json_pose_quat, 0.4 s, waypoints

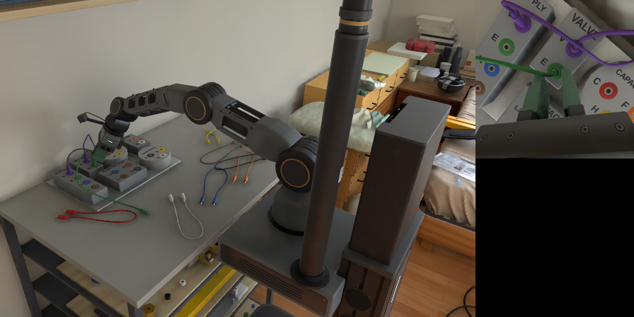R 751 104 83, 35 41 -84, 76 -65 0, 20. Base. Camera -283 806 772, 48 -72 -50, -82 -58 4
{"arm": {"position": [0.751, 0.104, 0.083], "rotation": [0.117, -0.871, -0.402, -0.255], "gripper": 0.020}, "base": [0.000, 0.000, 0.000]}

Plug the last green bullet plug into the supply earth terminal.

{"arm": {"position": [0.687, 0.115, 0.122], "rotation": [0.085, -0.922, -0.357, -0.126], "gripper": 0.031}}
